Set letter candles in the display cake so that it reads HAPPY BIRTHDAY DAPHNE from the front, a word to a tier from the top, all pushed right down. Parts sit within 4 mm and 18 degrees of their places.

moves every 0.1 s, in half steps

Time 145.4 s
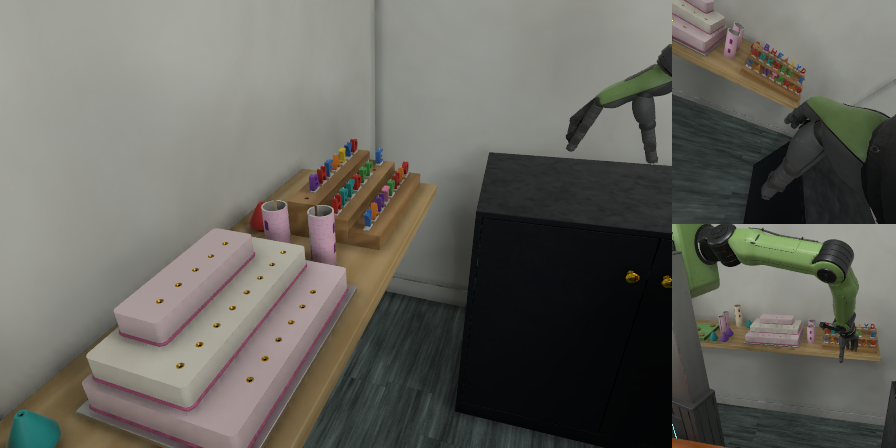C528 R608572440500600500420500560096t515488623i521606624m504606625r487607622e667466403

hold
Rm500498500
Ri498500500m500481499r500489501
Ri496500500m500456485r500458494
Ri495500500m502446462r502437467
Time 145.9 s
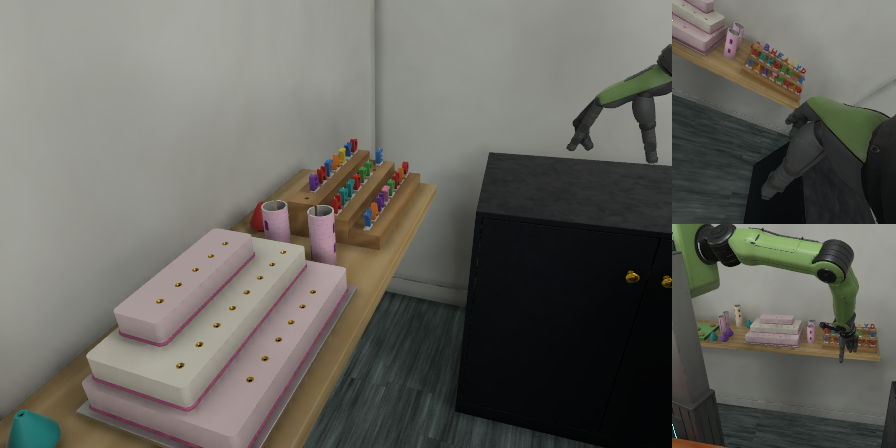C528 R608572440500600500420500559085t515488623i518605624m504570616r487575619e667466403

Rm502461457r503451448
Ri498500500m502484470r502480459
Rr501497481
Rm500499494r500499493
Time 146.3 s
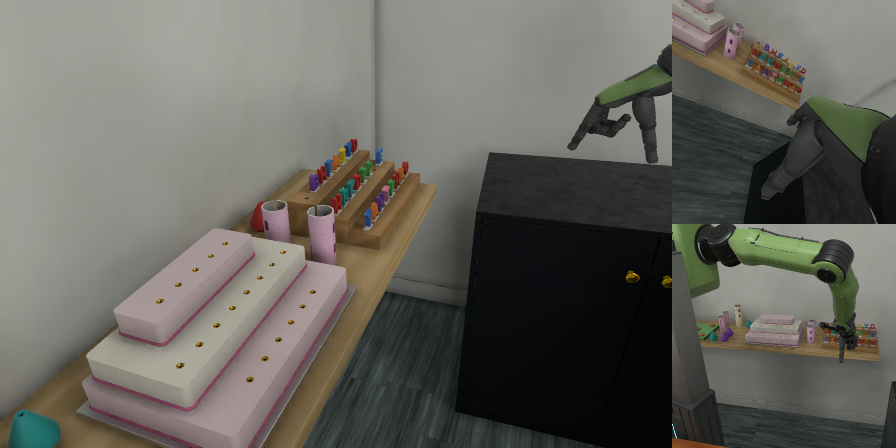C528 R608572440500600500420500559072t515488623i515605624m506544578r490540571e667466403

Rm500500496r500500495
B505500502
B517500508
B531500516
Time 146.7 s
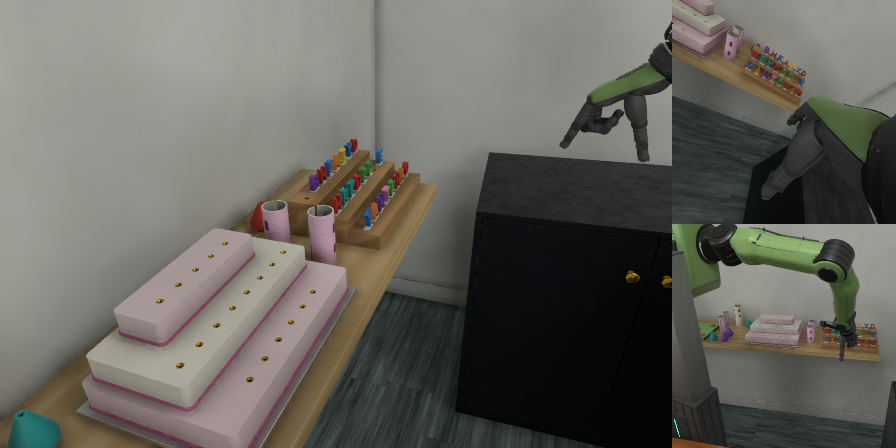C528 R606572441499600500419499559072t515488623i515606624m506544575r490540567e664467405

B544501523
R488502506 B553501528
B555501528
B551501526
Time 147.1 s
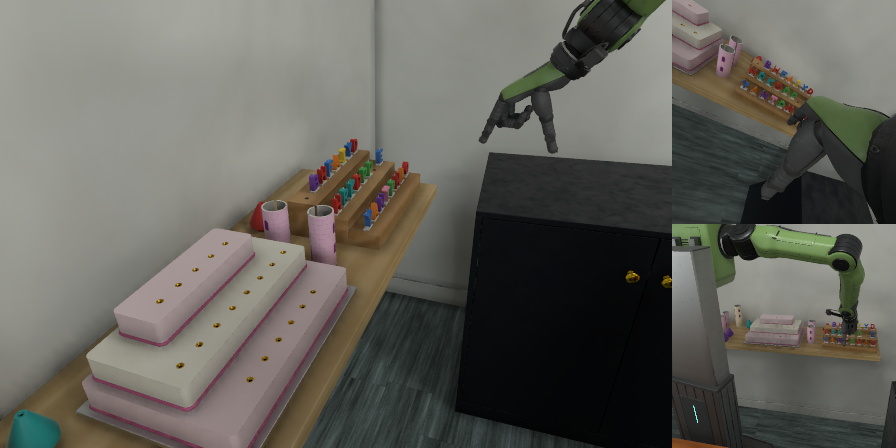C528 R571572455500600500414500552072t515488623i515606624m506544575r490540567e637466421

B542501522
B530501515
R508498496 B514500506
hold
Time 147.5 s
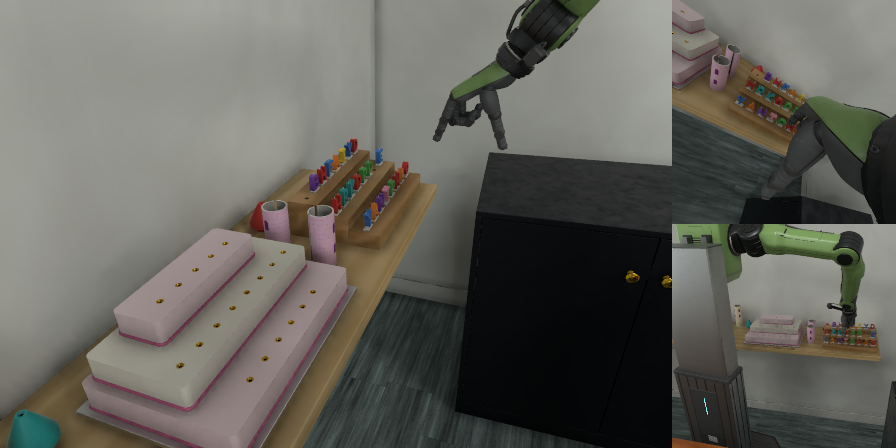C528 R555572460501600500412501548072t515488623i515606624m506544575r490540567e619466431

hold
hold
R497500500
hold
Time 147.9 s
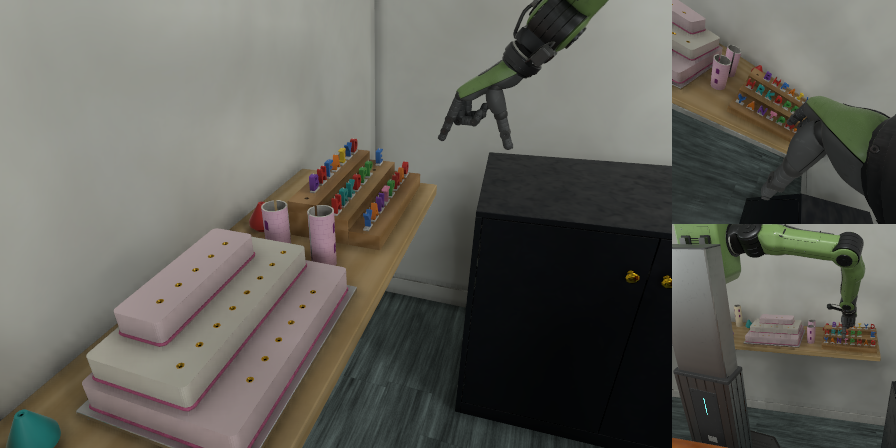C528 R557572459500600500412500548072t515488623i515606624m506544575r490540567e620466430

hold
hold
hold
hold
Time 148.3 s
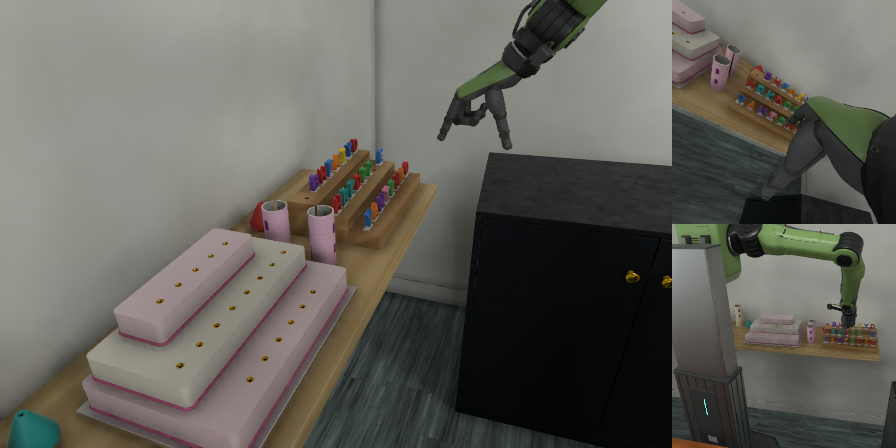C528 R557572459500600500412500548072t515488623i515606624m506544575r490540567e620466430

hold
hold
hold
hold
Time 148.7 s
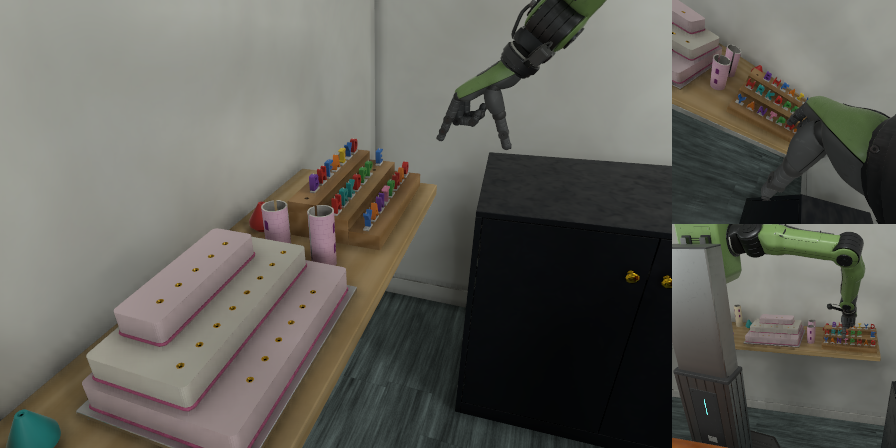C528 R557572459500600500412500548072t515488623i515606624m506544575r490540567e620466430

R524512504498502499500t500505501i500495501
R548524512494506498500t500512502i500489502
R578536518491510499500t500513501i500488501
R601542520491512499500t500512500i500487500
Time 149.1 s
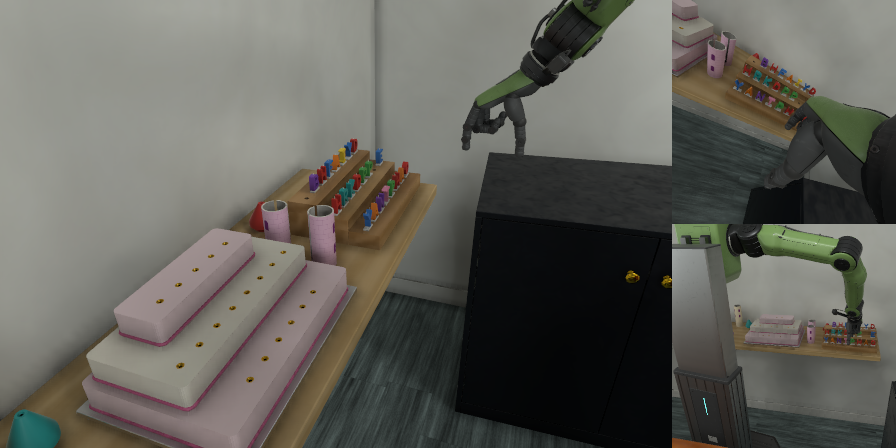C528 R570578462501600495415503553053t515501625i515593626m506544575r490540567e623469428

R618544519493514500500t500510500i500489500
R624540518494516501500t500511500i500488500
R629536515496518499500t500512500i500488500
R630532513498520499500t500510500i500488500
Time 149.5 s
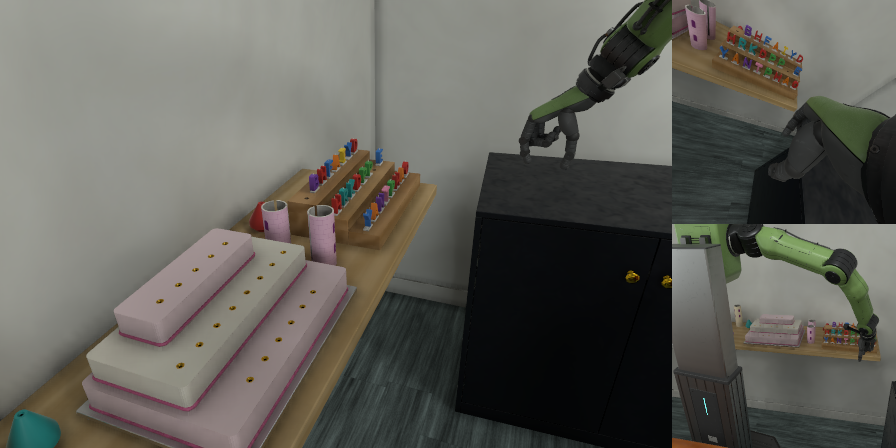C528 R597587466500600491422506563031t515514625i515577625m506544575r490540567e632477420

R627528511500520497500t500509500i500488500
R619522508502518497500t500509500i500489500
R594516505502516497500t500510500i500495500
R568510501501512498500t500503499i500495499r500500499
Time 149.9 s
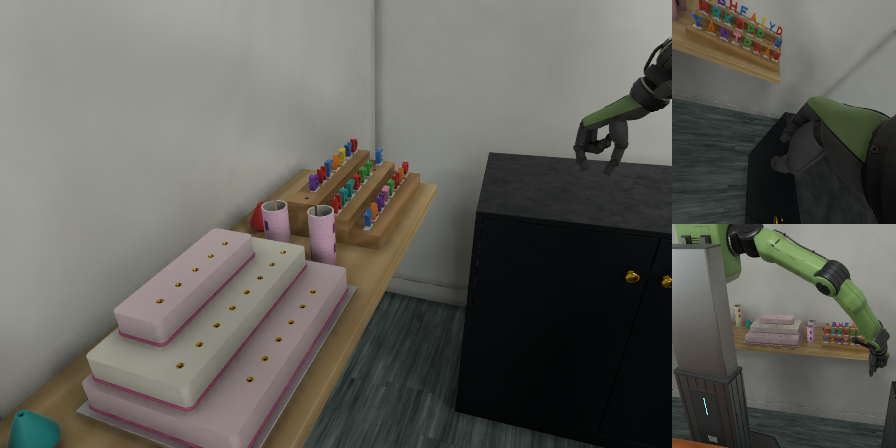C528 R620591468500600492431506573015t515525625i516566626m506544574r490540567e638484412

R534504500501506498500t501516496i502482495m500500498r500500498
R509502501t500503499i500497499m500500499r500500499
R499500502t501513497i501491497m500500498r500501498
Rt499495502i498509503m500500501r500500501
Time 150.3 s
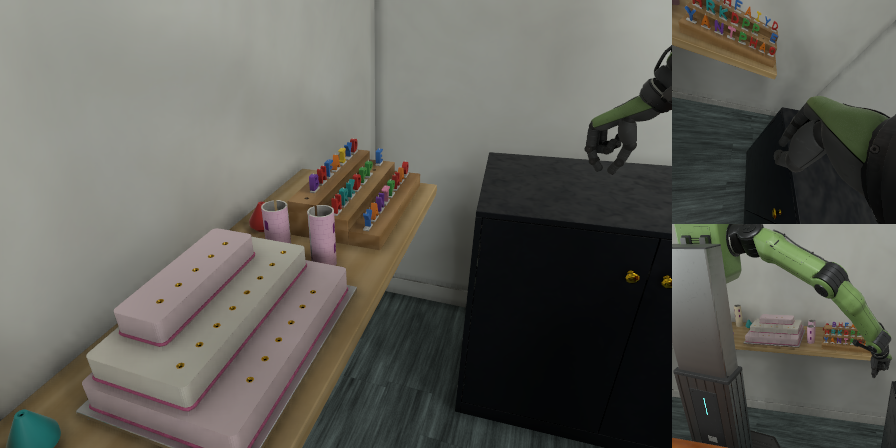C528 R623591468500600492433506574000t516536622i517555623m506544573r490541564e638486410

hold
Rt499493502 B500500506
Ri500503500 B500500518
B500500532
